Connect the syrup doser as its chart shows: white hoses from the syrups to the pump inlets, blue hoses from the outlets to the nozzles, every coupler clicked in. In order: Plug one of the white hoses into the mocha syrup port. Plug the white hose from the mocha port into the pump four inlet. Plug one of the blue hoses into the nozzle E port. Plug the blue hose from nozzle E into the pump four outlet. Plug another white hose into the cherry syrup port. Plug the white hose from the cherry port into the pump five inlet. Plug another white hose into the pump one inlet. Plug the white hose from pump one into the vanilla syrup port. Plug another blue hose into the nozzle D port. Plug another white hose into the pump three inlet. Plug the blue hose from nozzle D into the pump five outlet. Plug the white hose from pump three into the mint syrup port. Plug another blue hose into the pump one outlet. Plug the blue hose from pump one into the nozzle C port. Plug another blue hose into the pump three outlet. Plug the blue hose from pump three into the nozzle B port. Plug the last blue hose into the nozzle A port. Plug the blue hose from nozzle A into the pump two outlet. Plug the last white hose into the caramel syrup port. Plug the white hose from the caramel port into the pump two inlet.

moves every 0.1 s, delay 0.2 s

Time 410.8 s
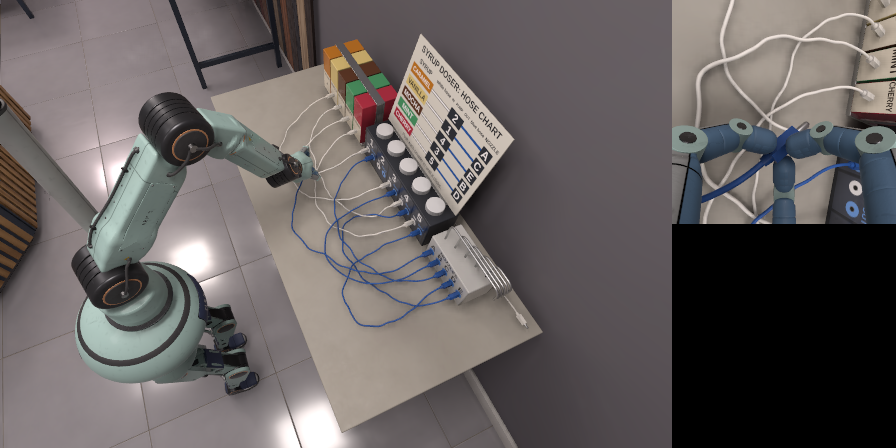C560 R472750446521573565591461514012t500485632i509505630m486508633e425631372

R516500499497513492500t500506496m507494496
R517500499497513493500m508494495
R517501499496513493500t500507496m507493495
R518500499496513493500i499499500
R519500500495514492500t500507495
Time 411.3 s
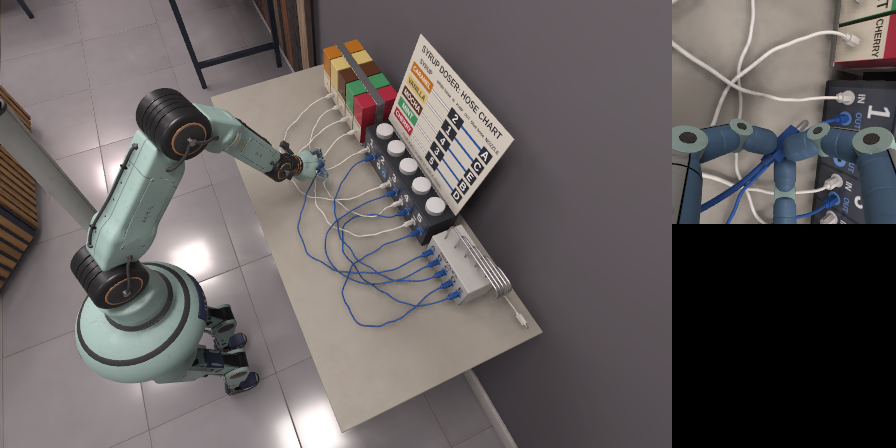C560 R482750445546571553586449494010t500485632i507504628m487509633e422632376

R520500499494515492500
R522500499494516492500
R523501499493517492500
R524501499492517492500
R526502499491516492500i500500501m507492494
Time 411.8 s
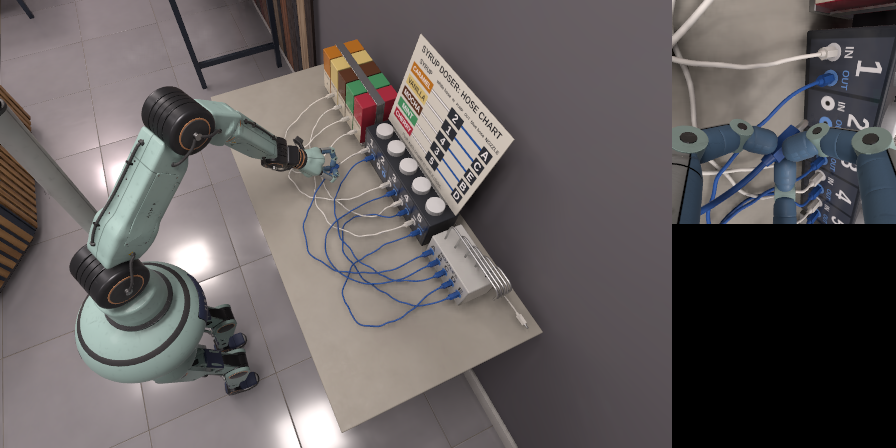C560 R494750443567568530574437477010t500485632i507504628m487509633e421637382

R528503498490516492500
R534506497489514492500
R539510497488511493500
R540516498491507495500
R537520500495503496500
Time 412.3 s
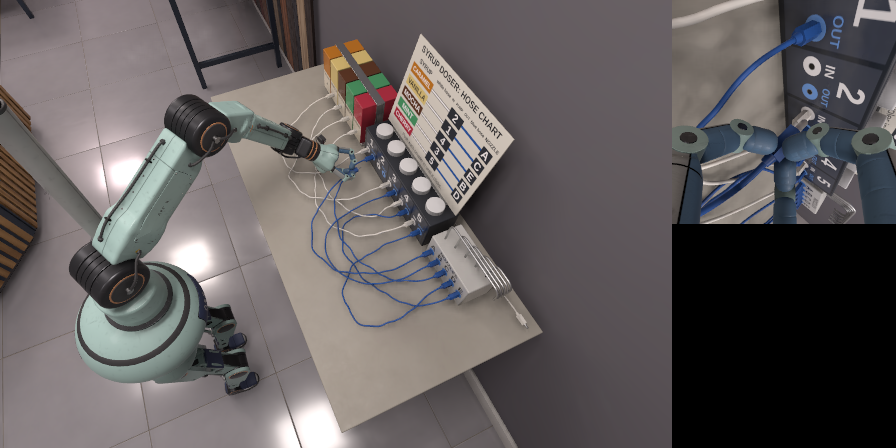C560 R510752442580560499557423472010t500486632i507504629m487509633e424650392

R527519502
R519516503t500507496i497499498m510493493
R509509503
Rt500506497i498499500m508494495
Rt500505497i499500501m507494495
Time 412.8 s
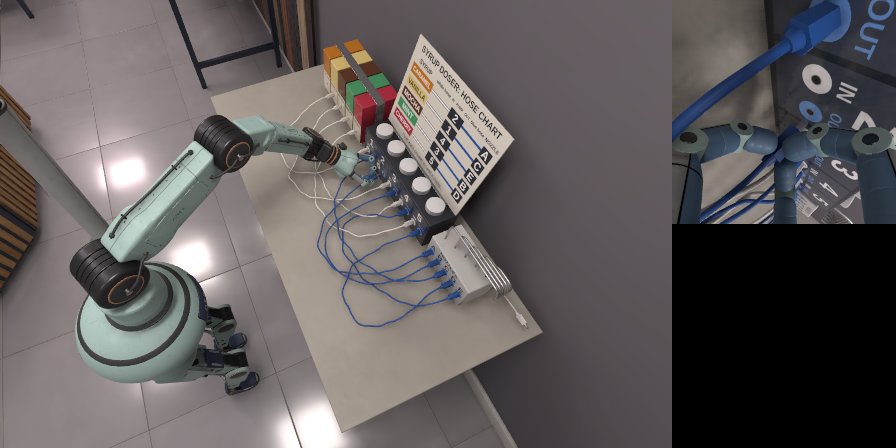C560 R525762442582557491553419474009t500486633i507504628m487509633e432669396

Ri500500502
hold
R502500501501500499500i499500500m507493494
R504500502503502496500t500506496m508493494
R505501502503503495500i499499500
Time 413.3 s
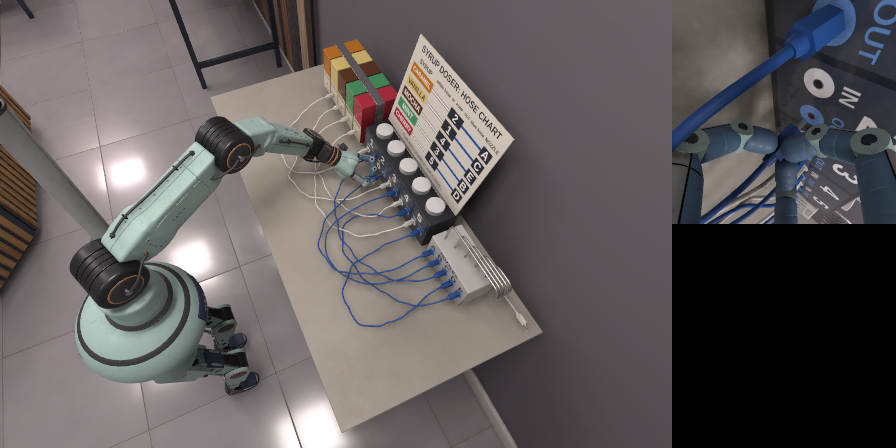C560 R525762443582556491553419474009t500486633i506503628m487509634e433670397

R505502501502502496500
R505501500
R505500499
R504500499500499499500
R503499501502496496500i498499500m508492493
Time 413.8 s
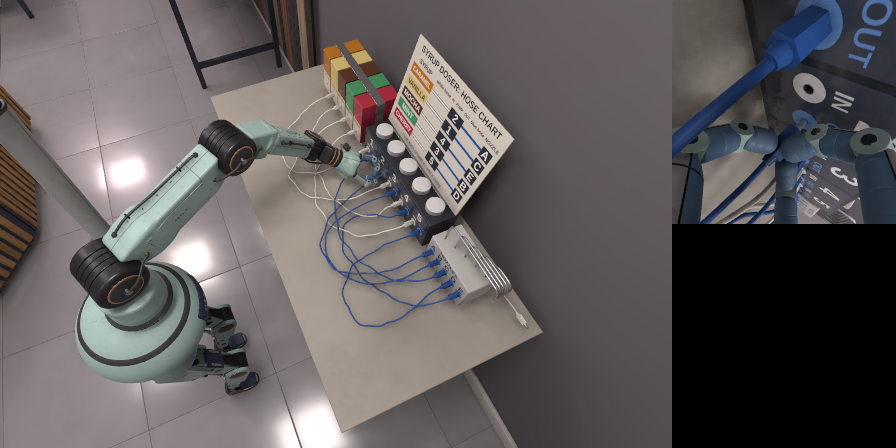C560 R528762443585552491547417470009t500486633i506503628m487509634e433673397

R501498503503494493500t500508495i498499499m510492492
R501497503503493492500t500509494i497499499m511492491
R502497503503494492500
R503497503503494493500i498499499
R503498504503494494500
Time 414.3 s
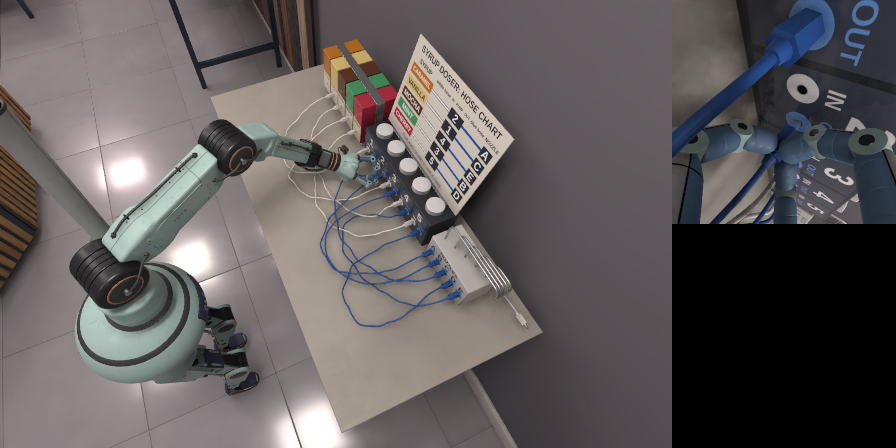C560 R528761444590544500542414470008t500485633i505502628m487509634e434672397

R505499503502496495500
R504500502501498497500
hold
R503499502501499499500
Rm510490492
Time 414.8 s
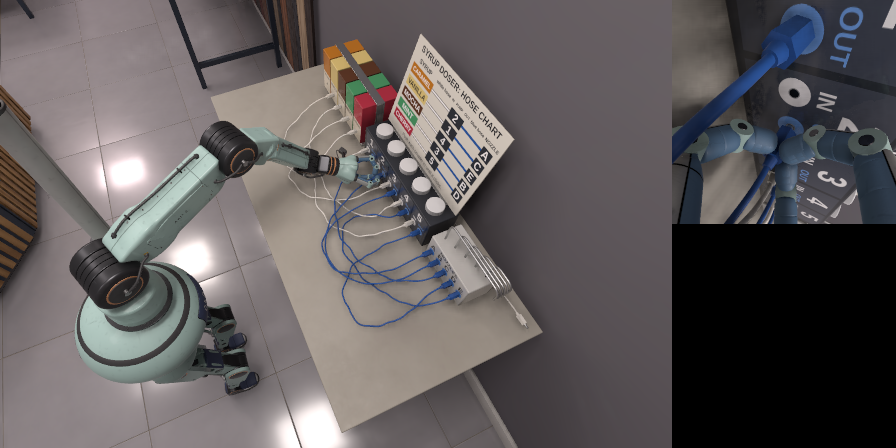C560 R529761445593536507537412470008t500485633i505503628m487509633e435673396

hold
Rt500505497i499499500m506494496
R502499502t500501499i499500500m501499499
Rt500498500i502501500m499501500
Rt500496500i504502500m497502500
R500500499499499500500
R496502496499498499500
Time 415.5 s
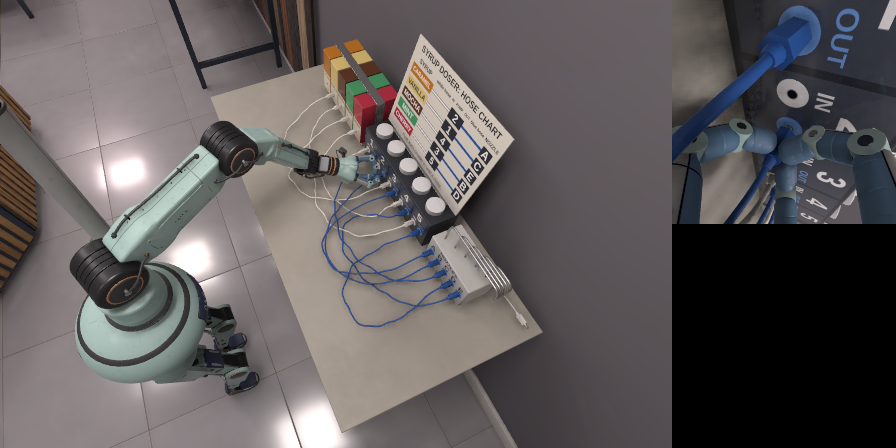C560 R529760445593536508537412469009t500484633i504502628m486510634e435673396

R493502494500496498500t500500499i504502502
R493502495500496498500i505503503m500499499
R495502496500497499500t500506500i501501505m505495499
R499501498
Rt500505500
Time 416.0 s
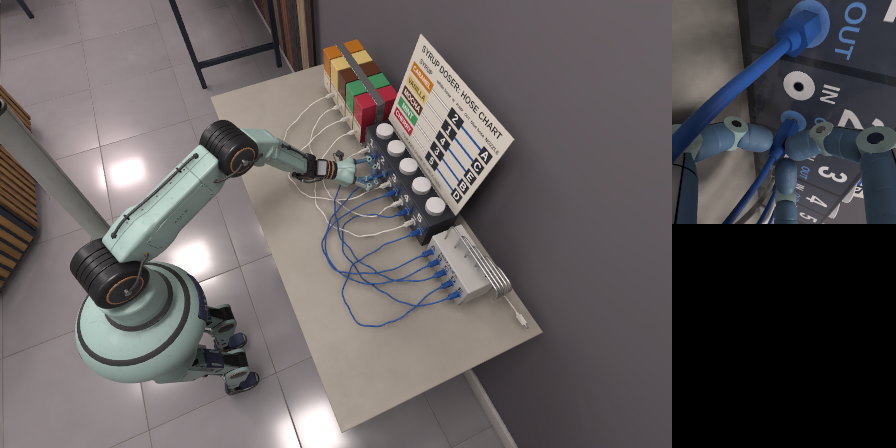C560 R527761444593534513536411471017t500482632i510505629m484511633e435671395

R502499501t500501499i499500500m501499499
R502499501t500504497i494497496m506497496
R503499502t500508495i490494492m510494492
R506499503t500511493i486492489m514492489
R509499504i486492488m515492488
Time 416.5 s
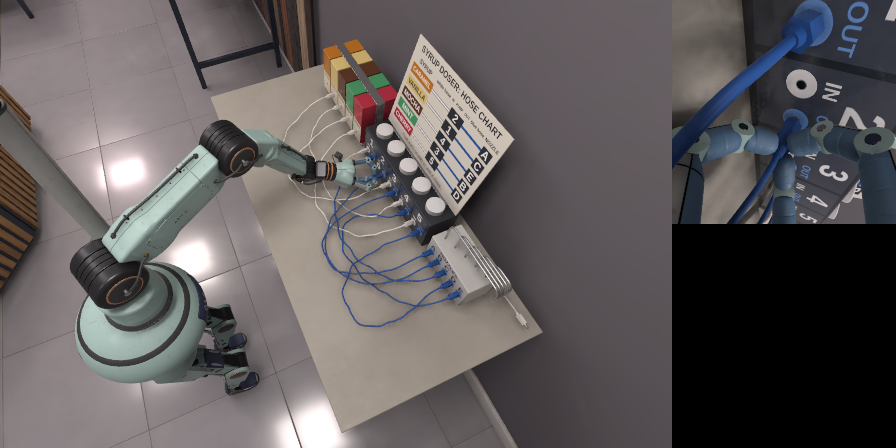C560 R527761443593534514536411472010t500486632i510506633m488507633e435671395

R512499504
R514499505t500512493i486491488m515491488
R514499506t500513492i485491487m516491487
R513497506500500499500t500514491i483490486m518490486
Rt500515491i482490485m519490485
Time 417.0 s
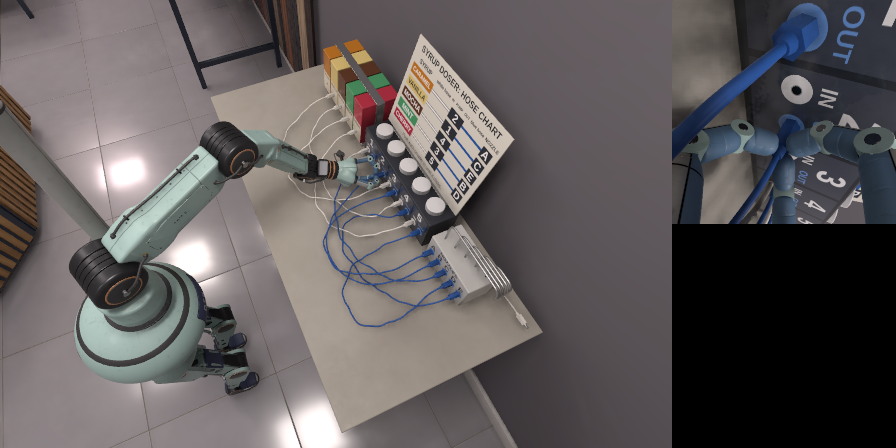C560 R529761444593534513537411472010t500486632i510506631m487507632e436672395

R514499505t500517490i481489484m521489484
R514500504t500517489i480489482m521489482
R514501503m522488482
R511501502
R506500501t500518489
R501499500
